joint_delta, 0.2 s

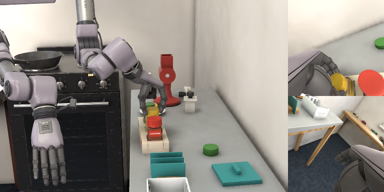R joints 33 -19 45 152 44 -161, 621 42 861, 0 0 -100, 100 0 0, 96, tips 15 -12 123, 26 105 124, 5 106 125, -16 106 122, -40 102 103. L joints 19 -3 78 -39 -106 99, 472 358 940, 0 0 -100, 28 -96 0, 38, tips 15 -20 124, 23 -72 125, 5 -74 125, -11 -40 63, -27 -37 57. Torso joints 663. Base. Camera 1597 6 1352, -92 26 -30, 28 96 -2

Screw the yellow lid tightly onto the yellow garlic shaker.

R499500502500501499500 L480496523491532450485t501489498i500506499m500507498r500500498l500500498
